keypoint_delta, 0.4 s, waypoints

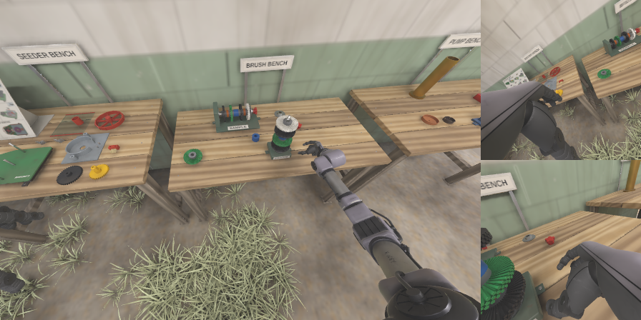R 357 712 576, -58 71 40, 63 8 78, 37, tips 15 11 124, 24 81 125, 5 44 74, -11 40 66, -27 38 59. L -384 320 34, 0 100 0, 46 0 -89, 96, tips 15 12 123, 26 -105 124, 5 -106 125, -16 -106 122, -40 -102 103. Base. Head -27 55. Camera 782, 0 82 57, 100 0 0

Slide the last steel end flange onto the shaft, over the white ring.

R501499500503501504497501497t500500500i500500500m500500499r500500500l500500500 L501500500 B492466521
